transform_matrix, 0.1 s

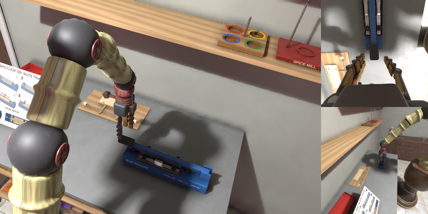R 583 88 183, 0 0 -100, -100 -7 0, 64. Base. Camera -121 -322 1081, 69 25 -68, 42 -90 9
matrix: 0.069 -0.998 -0.002 0.583 -0.998 -0.069 -0.003 0.088 0.003 0.002 -1.000 0.183; gripper: 0.064
base: 0.000 0.000 0.000

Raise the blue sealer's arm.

matrix: 0.069 -0.998 -0.002 0.583 -0.998 -0.069 -0.003 0.086 0.003 0.003 -1.000 0.167
